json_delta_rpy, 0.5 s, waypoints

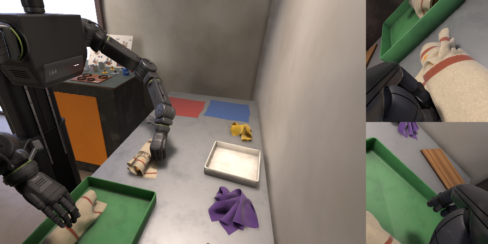R 381 -392 942, -5 0 -100, 100 0 -5, 81, tips 13 -11 103, 17 89 104, 4 90 105, -11 90 102, -24 88 86. L 476 4 825, 0 -2 -100, -4 100 -2, 0, tips 13 -32 104, 19 -41 105, 2 -38 105, -11 -38 102, -24 -40 92. Base. Camera 755 -643 1383, -22 85 -48, 97 26 3

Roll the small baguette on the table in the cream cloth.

{"right": {"position": {"x": 0.1, "y": 0.0, "z": -0.2}, "rotation": {"roll": 0.0, "pitch": 0.0, "yaw": 0.1}, "thumb": {"thumb_x": 0.1, "thumb_y": -1.1, "thumb_z": -0.4}, "index": {"index_x": 0.0, "index_y": 1.0, "index_z": 0.4}, "middle": {"middle_x": -0.4, "middle_y": 0.6, "middle_z": 0.3}, "ring": {"ring_x": 0.0, "ring_y": 0.2, "ring_z": -0.1}, "little": {"little_x": -0.1, "little_y": 0.8, "little_z": -0.7}}, "left": {"position": {"x": 33.2, "y": 0.6, "z": 0.5}, "rotation": {"roll": -0.2, "pitch": -0.1, "yaw": 2.6}, "thumb": {"thumb_x": 2.8, "thumb_y": -22.8, "thumb_z": -10.1}, "index": {"index_x": -2.8, "index_y": 13.7, "index_z": -6.4}, "middle": {"middle_x": 2.2, "middle_y": 6.6, "middle_z": -3.4}, "ring": {"ring_x": 0.0, "ring_y": -0.7, "ring_z": 0.0}, "little": {"little_x": 0.1, "little_y": -0.7, "little_z": 0.0}}, "base": {"forward": 0.0, "left": -0.1, "turn_left": 0.0}}
